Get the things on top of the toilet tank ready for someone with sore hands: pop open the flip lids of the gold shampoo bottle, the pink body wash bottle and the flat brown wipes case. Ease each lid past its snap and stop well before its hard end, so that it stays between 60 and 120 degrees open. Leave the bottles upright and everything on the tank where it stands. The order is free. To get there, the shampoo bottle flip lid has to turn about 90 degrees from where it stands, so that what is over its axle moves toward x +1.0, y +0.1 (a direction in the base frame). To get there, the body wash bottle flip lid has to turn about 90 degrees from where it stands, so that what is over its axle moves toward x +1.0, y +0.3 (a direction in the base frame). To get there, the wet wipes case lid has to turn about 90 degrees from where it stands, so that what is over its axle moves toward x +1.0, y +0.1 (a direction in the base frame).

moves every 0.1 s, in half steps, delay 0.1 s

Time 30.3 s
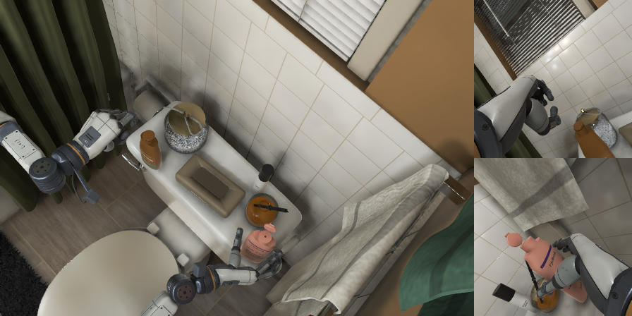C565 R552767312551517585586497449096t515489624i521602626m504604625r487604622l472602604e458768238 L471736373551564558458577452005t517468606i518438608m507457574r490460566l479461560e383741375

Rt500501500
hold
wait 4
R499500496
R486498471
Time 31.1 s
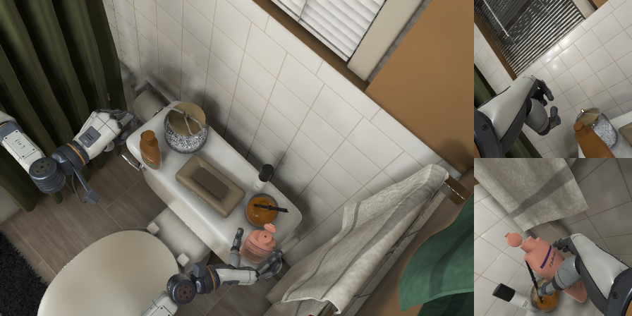C565 R552767312551517585586497449096t515490624i521602626m504604625r487604622l472602604e458768238 L471736373551564558458577452005t517468606i518438608m507457574r490460566l479461560e383741375

R471494447
R451492438499500501500
R436494445e446502436
R423500480500502500500e441524468
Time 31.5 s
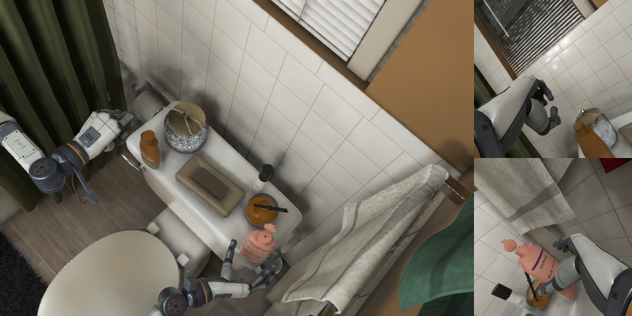C565 R544766301550518584586497449096t515490624i521602626m504604625r487604622l472602604e450767224 L471736373551564558458577452005t517468606i518438608m507457574r490460566l479461560e383741375

R418506524500504500500e449540505
R419506554500506500500e460548530
R423506567501506499500e465548548
R424506571501504499500e467546557
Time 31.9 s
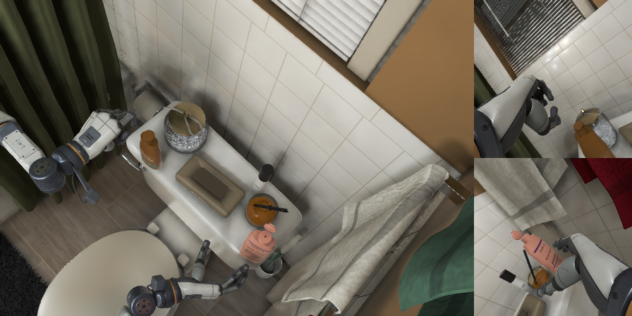C565 R526767307553518583584498446096t515490624i521602625m504604625r487604622l472602604e440776229 L471736373551564558458577452005t517468606i518438608m507457574r490460566l479461560e383741375

R427508571500504500500t500503501i500499500m500497500r501497500l500499501e467542560
R425510572500504500500t500507502i500499500m500499500e464538563
R428508570500504500500t500502501m500498500r500498500e461532563
R425508570t500505501i500504499e458528566
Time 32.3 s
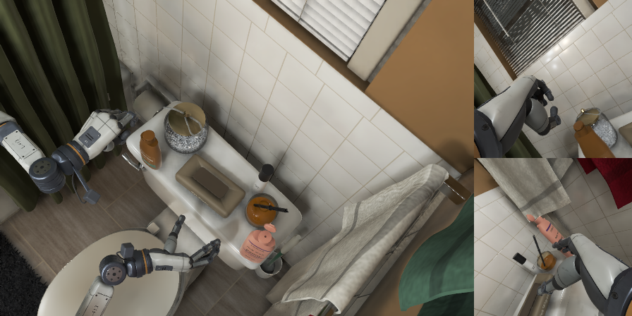C565 R510769322557517580582497443090t515495625i521597627m504602625r488602622l472601604e432785243 L471736373551564558458577452005t517468606i518438608m507457574r490460566l479461560e383741375

R425508570500502500500t500509501i500502499m500498500e458524566
R428508570500504500500t500515502i500498501m500497501e472514560
R425508572500504500500i500495501m500496500e498504552
R425508570500504500500t500489498i500503499m500501500e516496548
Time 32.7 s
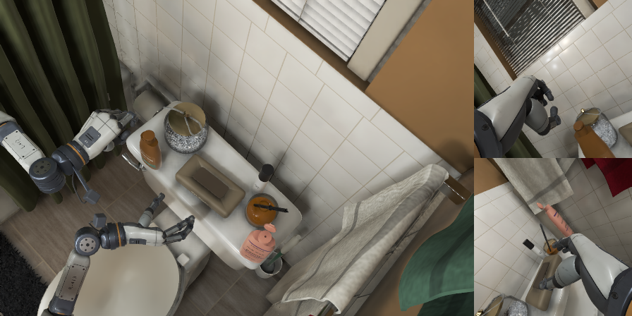C565 R494771337559518578580498440077t515506627i521597627m504599626r487601622l472601604e427788257 L471736373551564558458577452005t517468606i518438608m507457574r490460566l479461560e383741375

R427508568500504500500e508496557
R428508567500504500500t500488498e482500565
R428508567500502500500e465500567
R437508558500502500500e472494558
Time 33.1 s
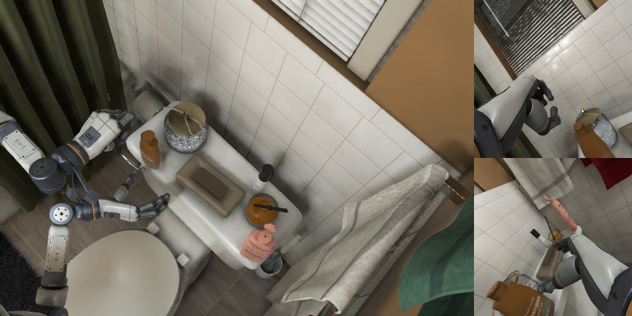C565 R478773352562518576578497437092t515493625i521601625m504601626r487601622l472601604e424788271 L471736373551564558458577452005t517468606i518438608m507457574r490460566l479461560e383741375

R445506550500502500500e494488551
R461504538e509488538
R473504526500500500500e512490530
R486502514500500500500e508494514
